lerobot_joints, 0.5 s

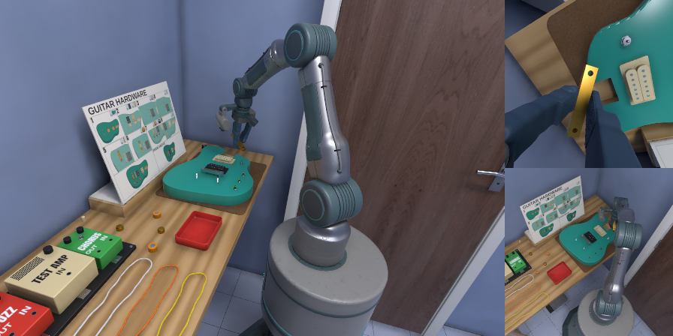R joints 41 23 102 -1 45 -6, 457 -381 106, 13 -14 -98, 57 82 -4, 17. Torso joints 99. Base. Camera 58 655 575, 26 -84 -47, -94 -34 9
{"j1.pos": 41.3, "j2.pos": 22.7, "j3.pos": 101.9, "j4.pos": -1.4, "j5.pos": 44.7, "j6.pos": -5.8, "grip.pos": 19, "t1.pos": 98.5, "forward.pos": 0.0, "left.pos": 0.0, "turn_left.pos": 0.0}

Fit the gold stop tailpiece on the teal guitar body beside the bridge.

{"j1.pos": 35.1, "j2.pos": 11.5, "j3.pos": 115.7, "j4.pos": 1.2, "j5.pos": 34.3, "j6.pos": 49.0, "grip.pos": 0, "t1.pos": 98.5, "forward.pos": 0.0, "left.pos": 0.0, "turn_left.pos": 0.0}
